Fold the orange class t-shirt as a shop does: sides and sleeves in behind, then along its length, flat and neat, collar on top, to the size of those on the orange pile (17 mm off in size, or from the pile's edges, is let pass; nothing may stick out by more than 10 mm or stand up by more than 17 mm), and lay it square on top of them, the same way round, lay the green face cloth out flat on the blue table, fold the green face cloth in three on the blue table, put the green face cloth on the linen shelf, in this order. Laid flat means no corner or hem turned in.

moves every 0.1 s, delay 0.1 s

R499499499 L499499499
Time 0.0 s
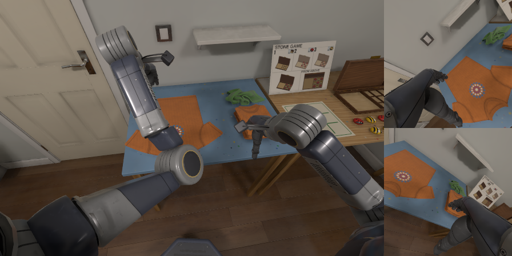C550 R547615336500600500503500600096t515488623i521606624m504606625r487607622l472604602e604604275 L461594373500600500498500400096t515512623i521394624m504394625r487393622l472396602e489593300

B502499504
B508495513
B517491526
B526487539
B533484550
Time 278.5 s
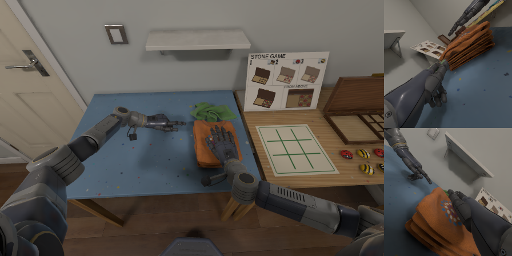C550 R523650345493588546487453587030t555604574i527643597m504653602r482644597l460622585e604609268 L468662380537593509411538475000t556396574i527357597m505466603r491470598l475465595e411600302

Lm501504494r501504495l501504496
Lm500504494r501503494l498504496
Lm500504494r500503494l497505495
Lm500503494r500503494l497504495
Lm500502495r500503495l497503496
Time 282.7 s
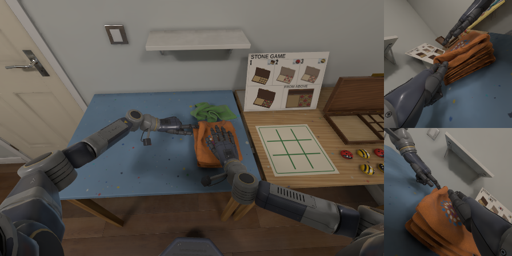C550 R523650345493588546487453587030t555604574i527643597m504653602r482644597l460622585e604609268 L483659372536593510411537475000t556396574i527357597m506464568r491468563l473470560e406601298

L500499499m500498499r500498499l499499499
Lm500498499l499499499
Lm500498499r500498499l499499499
L498500498m500499498r500499498l499499499
L495501498500501500500m500499498r500499498l499499499
L495502497m500499498r500499498l499499499
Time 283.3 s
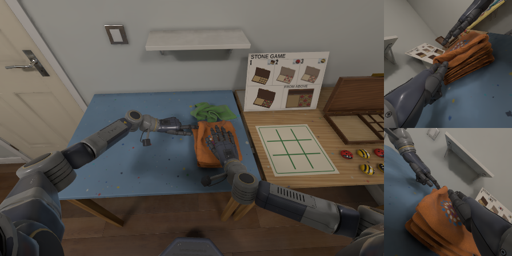C550 R523650345493588546487453587030t555604574i527643597m504653602r482644597l460622585e604609268 L482659372536593510411537475000t556396574i527357597m506461565r491465561l472468557e406601298

L496504498m500499499r500498499l499499499
L497506498l499499499
L499506499r499498499l499498499
L500506499
L500505499l499498499
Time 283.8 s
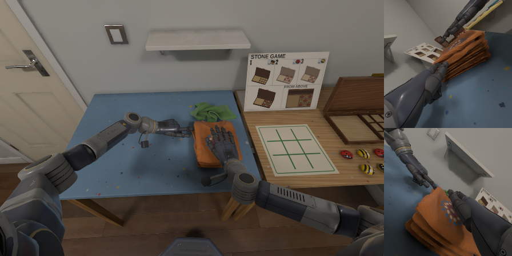C550 R523650345493588546487453587030t555604574i527643597m504653602r482644597l460622585e604609268 L481663372536593510411537476000t556396574i527357596m506460564r490462559l472465555e407602297

hold
hold
Li500501502
hold
hold
hold
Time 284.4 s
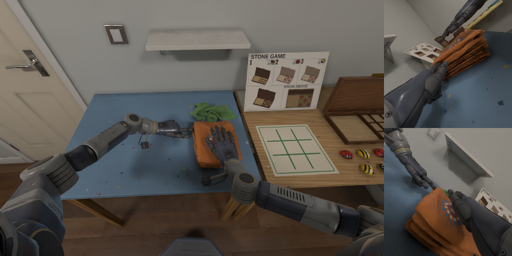C550 R523650345493588546487453587030t555604574i527643597m504653602r482644597l460622585e604609268 L481663372536593510411538476000t556396574i527355595m506460564r490462559l471464555e407603297

L501500499
L503500499
L505501499
L506501499
L506501500
L506501500
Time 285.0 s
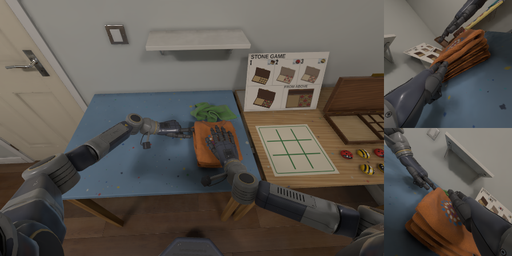C550 R523650345493588546487453587030t555604574i527643597m504653602r482644597l460622585e604609268 L483663372537592510411538476000t556396574i527355595m506460564r490462559l471464555e408603298

L506501499
L506501499
L506501499
L506501499
L506501499
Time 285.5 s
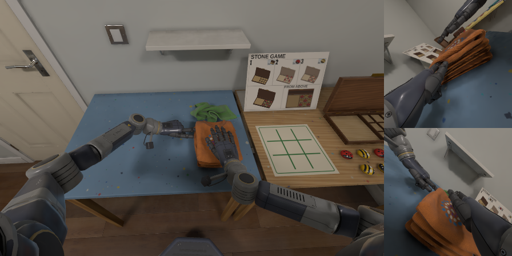C550 R523650345493588546487453587030t555604574i527643597m504653602r482644597l460622585e604609268 L486664372537592510411538476000t556396574i526354594m506460564r490462559l471464555e410603299

L505502499
L504502499
L503501499
L502501499
L501501499500500502500
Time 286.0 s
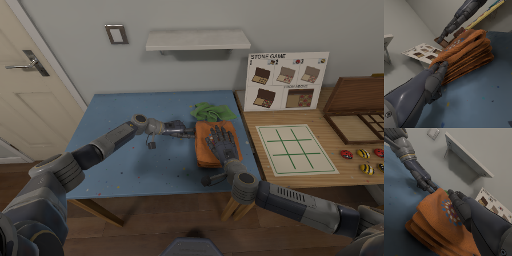C550 R523650345493588546487453587030t555604574i527643597m504653602r482644597l460622585e604609268 L488664372537592510411539476000t556396574i526354594m506460564r490462559l471464555e411603299

hold
hold
L501498499
L500495498500500502500
L498494498
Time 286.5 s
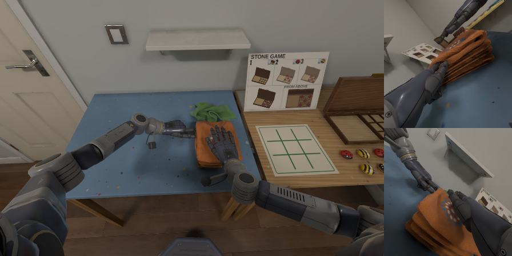C550 R523650345493588546487453587030t555604574i527643597m504653602r482644597l460622585e604609268 L488663372536593510411538476000t556396574i526355595m506460564r490462559l471464555e410603299

L495494497
L491494497500500501500
L488495497
L488497497
L489498497
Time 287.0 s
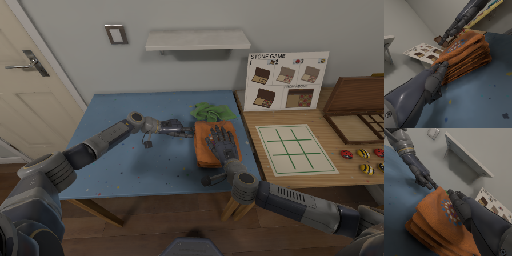C550 R523650345493588546487453587030t555604574i527643597m504653602r482644597l460622585e604609268 L483661371535593510410536475000t556396574i527356597m506460564r490462559l471464555e406601297

L489498497
L489498497
L489499497
L490499497
L489499498
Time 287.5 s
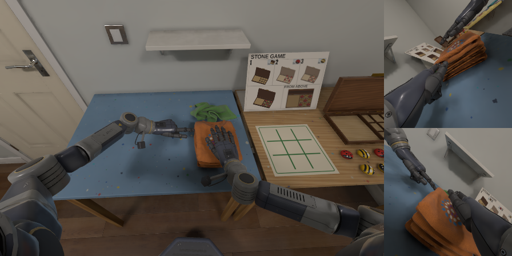C550 R523650345493588546487453587030t555604574i527643597m504653602r482644597l460622585e604609268 L477660369535593510410536475000t556396574i527356597m506460564r490462559l471464555e403601295

L489498498
L491498498
hold
hold
R496500502 L499499499
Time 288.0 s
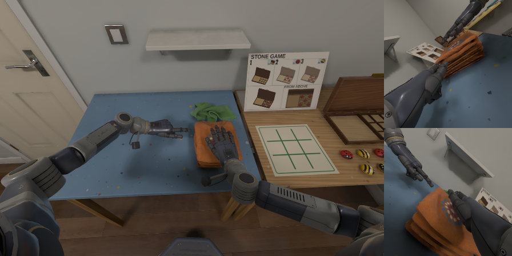C550 R523650345493588546487453587030t555604574i527643597m504653602r482644597l460622585e604609268 L473660369535593510410536475000t556396574i527356597m506460564r490462559l471464555e401601293

R492500504 L498498499
R488500507 L497497498
R486501509 L497497497500500499500
R485501508 L496497497
R487501508 L495497497
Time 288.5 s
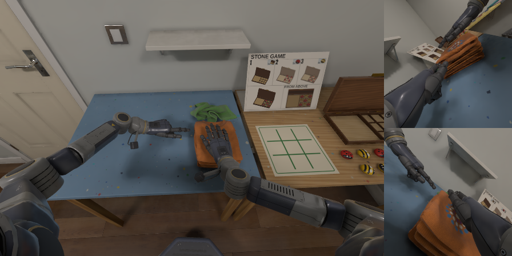C550 R516651349493589546487454588030t555604574i527643597m504653602r482644597l460622585e598612273 L472659368536593510411537475000t556396574i527356597m506460564r490462559l471464555e400601292

R489502507 L494496496
R491503506 L494496496
R493503505 L494496496
R494504505501500500500 L494497495
R496508505 L493496494
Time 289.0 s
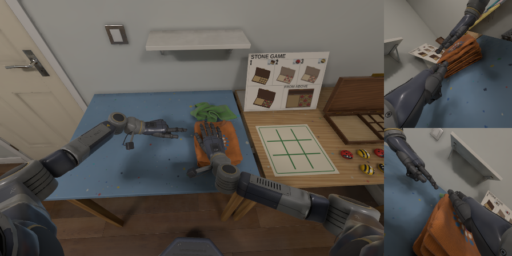C550 R512653353493588546487453587030t555604574i527643597m504653602r482644597l460622585e593615277 L468657367536593510411537475000t556396574i527356597m506460564r490462559l471464555e397600290

R497512504 L492496493
R498514503 L492497493
R499515501 L494498493
R500514500 L496498494
R500513499 L497499495
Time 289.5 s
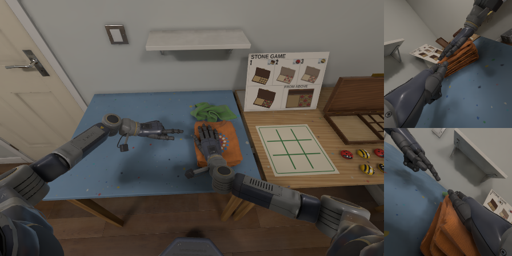C550 R510660355493588546487453587030t555604574i527643597m504653602r482644597l460622585e590617276 L465656364536593510411537475000t556396574i527356597m506460564r490462559l471464555e394600286

R500510499 L498499497
R501507499 L499499498
R501504499
R501503499r501500502l500500501
L501500499
